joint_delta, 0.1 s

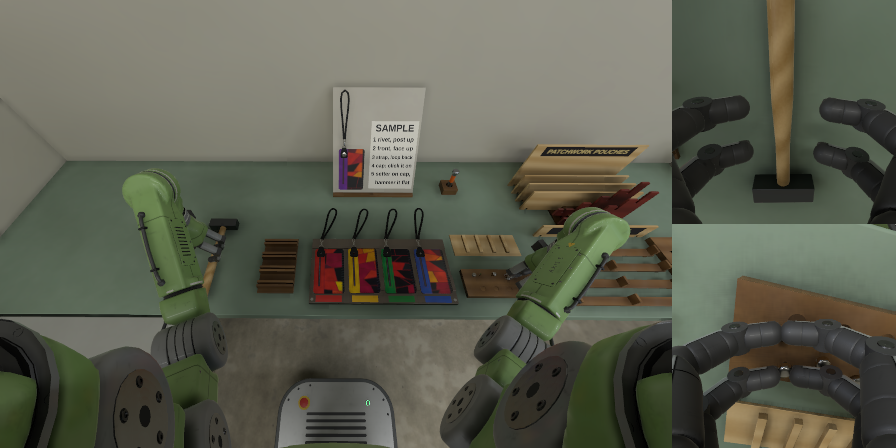R joints 45 1 49 59 128 138 -21, 407 -516 840, 0 0 -100, -24 97 0, 0, tips 18 -8 130, 18 5 130, -18 11 130, -18 -11 130. L joints 23 -9 59 67 106 163 -9, 459 361 892, -1 1 -100, 4 100 1, 45, tips 18 31 131, 18 -31 131, -18 -30 130, -18 31 130. Torso joints 697. Base. Head 0 54. Camera 106 0 1533, 58 0 -81, 0 -100 0

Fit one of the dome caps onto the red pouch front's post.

R500501499499500499501501t500502499i500497498m500496499r500505499 L500500500500500500500501t500500500i500499500m500499500r500501500
